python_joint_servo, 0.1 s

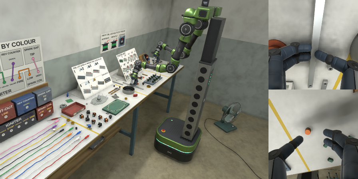R joints 15 13 87 41 -100 95, 549 -269 93, 0 0 -100, -20 -98 0, 44, tips 0 -31 145, 12 30 147, -12 31 147. L joints 7 6 83 -40 -85 -93, 493 341 3, 0 1 -100, -2 100 1, 6, tips 0 11 126, 12 -11 129, -12 -11 130. Torso joints 704. Base. Camera -439 2006 914, 43 -78 -45, -85 -52 9
right.servo_j([0.255, 0.235, 1.526, 0.714, -1.748, 1.652])
right.gripper.move(0.044)
right.move_thumb(0.000, -0.031, 0.145)
right.move_index(0.012, 0.030, 0.147)
right.move_middle(-0.012, 0.031, 0.147)
left.servo_j([0.116, 0.097, 1.442, -0.703, -1.484, -1.620])
left.gripper.move(0.006)
left.move_thumb(0.000, 0.011, 0.126)
left.move_index(0.012, -0.011, 0.129)
left.move_middle(-0.012, -0.011, 0.130)
torso.move(0.704)
base.move(0.000, 0.000, 0.000)

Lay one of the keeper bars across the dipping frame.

left.servo_j([0.116, 0.091, 1.500, -0.700, -1.525, -1.654])
left.gripper.move(0.000)
left.move_thumb(0.000, 0.004, 0.123)
left.move_index(0.012, -0.004, 0.126)
left.move_middle(-0.012, -0.003, 0.125)
